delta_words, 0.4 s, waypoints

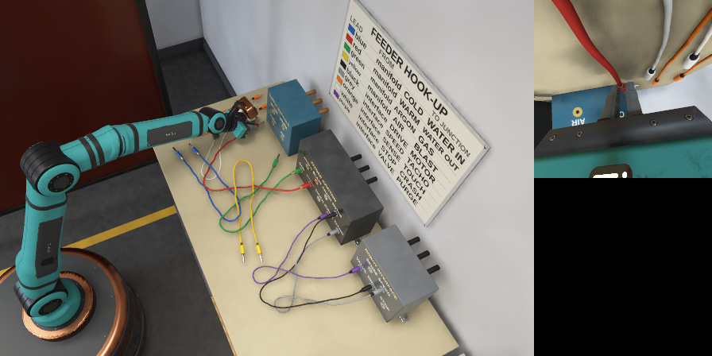R -21 1318 1059, 64 64 42, -55 0 84, 12. Camera 1352, 2 85 53, 100 -3 0

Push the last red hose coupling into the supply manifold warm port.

R right 35 up 90 near 98 cw 8 close 12
